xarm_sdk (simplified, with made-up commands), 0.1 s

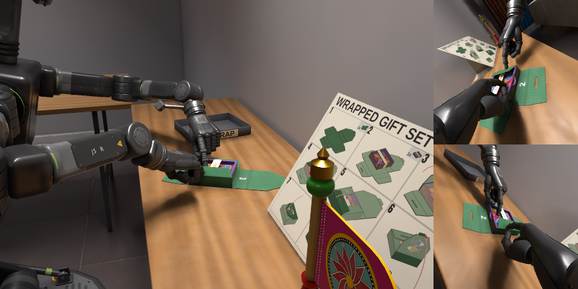R 475 -286 781, 20 10 -97, 89 40 22, 0, tips 33 78 95, 30 118 118, 5 40 64, -10 38 59, -22 37 55. L 568 -117 773, 2 -20 -98, -8 98 -21, 0, tips 33 -78 95, 29 -110 121, 6 -40 64, -10 -38 58, -22 -37 55. Base. Camera 299 -1102 1211, 28 89 -35, 95 -31 -2
right.set_servo_cartesian([474.9, -285.9, 780.7, 167.0, -0.4, 114.4])
right.set_gripper_position(0)
right.move_thumb(33.0, 77.9, 94.6)
right.move_index(30.1, 117.9, 117.8)
right.move_middle(5.3, 40.2, 64.1)
right.move_ring(-9.9, 37.7, 58.7)
right.move_little(-22.0, 37.1, 54.8)
left.set_servo_cartesian([567.8, -117.0, 773.1, -168.1, 0.0, -175.1])
left.set_gripper_position(0)
left.move_thumb(33.0, -77.6, 94.9)
left.move_index(29.1, -110.0, 121.3)
left.move_middle(5.7, -40.3, 64.1)
left.move_ring(-10.1, -37.9, 58.4)
left.move_little(-22.0, -37.5, 54.8)
base.move(0.0, 0.0, 0.0)

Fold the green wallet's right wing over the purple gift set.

right.set_servo_cartesian([473.8, -288.9, 775.2, 168.0, -0.3, 114.3])
right.move_thumb(32.8, 78.7, 94.9)
right.move_index(28.9, 112.5, 120.3)
right.move_middle(5.3, 40.3, 64.0)
right.move_ring(-10.0, 37.7, 59.0)
right.move_little(-22.4, 37.1, 55.3)
left.set_servo_cartesian([565.8, -117.7, 765.1, -170.0, 0.1, -175.5])
left.move_thumb(33.1, -77.7, 95.0)
left.move_index(30.5, -106.4, 122.9)
left.move_middle(5.7, -40.2, 64.8)
left.move_ring(-10.1, -38.0, 58.3)
left.move_little(-21.7, -37.7, 55.3)
base.move(0.1, 0.1, 0.0)
